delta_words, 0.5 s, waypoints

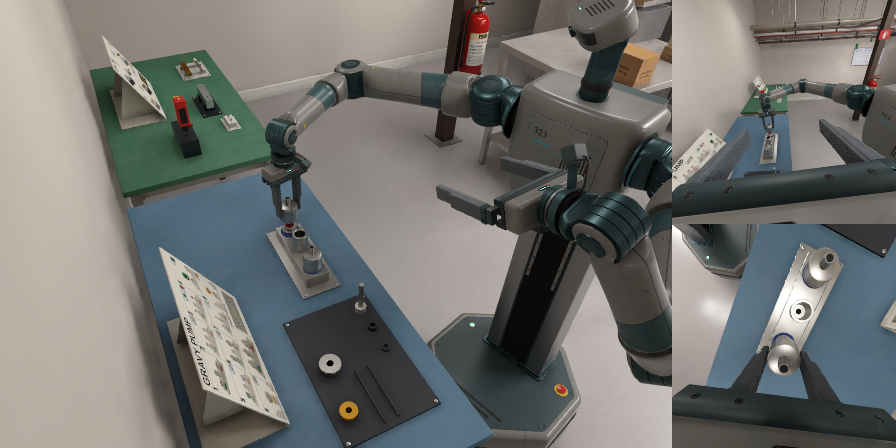R -151 943 1166, 0 100 0, -75 0 -66, 56. L 237 499 698, -43 31 85, 88 -9 47, 128. Base. Camera 1076, 0 65 76, 100 1 0

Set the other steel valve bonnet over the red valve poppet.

R left 1 up 1 away 2 ccw 1 close 10 L right 0 tipaway 0 B500500500
